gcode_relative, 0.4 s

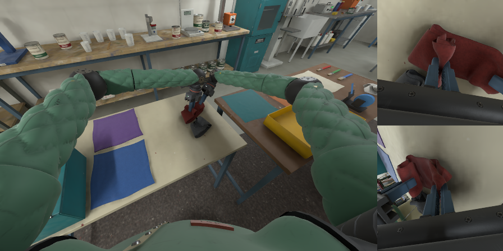R 854 -156 37, -53 52 -67, 47 -47 -75, 5. L 781 -79 50, -17 18 -97, 67 -70 -25, 8. Base. Head -5 48. Camera 138 -9 619, 66 -6 -75, -9 -100 0

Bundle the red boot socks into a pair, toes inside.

T1 G91 G1 X0.0 Y0.0 Z0.0 A0.0 B0.0 C0.0 S0.0
T2 G91 G1 X1.0 Y-3.5 Z-3.5 A0.2 B0.2 C1.1 S6.4
